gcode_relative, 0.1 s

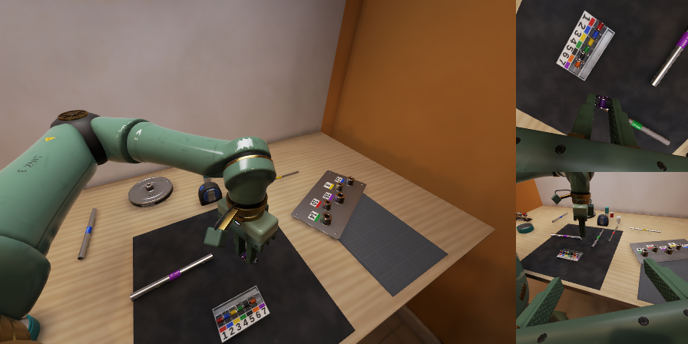R 372 -188 216, 27 90 -35, 96 -21 19, 110. L 393 173 92, -8 1 -100, 25 97 -1, 20. Base. Camera 194 41 472, 72 37 -59, 46 -89 0

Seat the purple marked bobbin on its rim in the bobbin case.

T2 G91 G1 X-5.3 Y-10.2 Z-1.3 A0.0 B-0.3 C-4.3 S15.6
